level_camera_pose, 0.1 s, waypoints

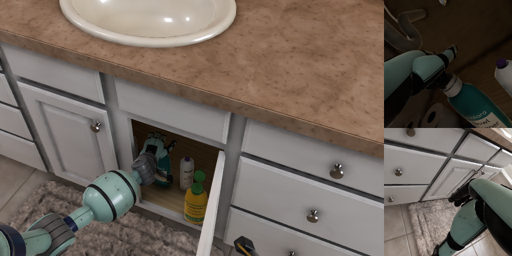R 206 666 211, 0 100 0, 92 0 38, 96, tips 15 -12 123, 21 106 124, 4 106 125, -13 107 122. L -95 1062 817, -5 91 40, -18 39 -90, 0, tips 65 -95 79, 23 -80 105, 5 -84 111, -13 -78 106. Camera 1268, 2 75 67, 100 -3 0
R551667303500600500592500538096t500500500i500500500m500500500r500500500 L476765454495591540482539410000t500500500i500500500m500500500r500500500

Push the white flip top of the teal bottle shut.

L479760450499589545475544414000i500499501m500501500r500500501
